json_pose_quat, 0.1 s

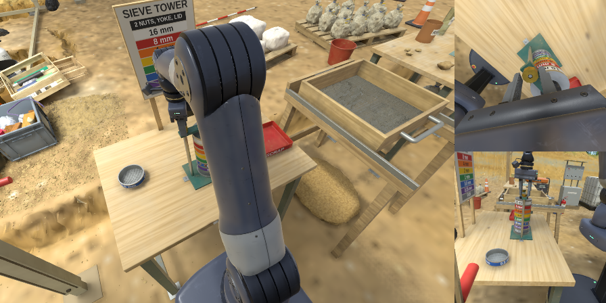R 538 -56 276, -1 -1 -100, 90 -43 0, 35. Base. Camera 7 112 779, 55 -35 -76, -54 -84 0
{"arm": {"position": [0.538, -0.056, 0.276], "rotation": [0.001, 0.845, 0.535, -0.004], "gripper": 0.035}, "base": [0.000, 0.000, 0.000]}

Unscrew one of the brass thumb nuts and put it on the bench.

{"arm": {"position": [0.537, -0.056, 0.277], "rotation": [0.000, 0.946, 0.323, -0.004]}}
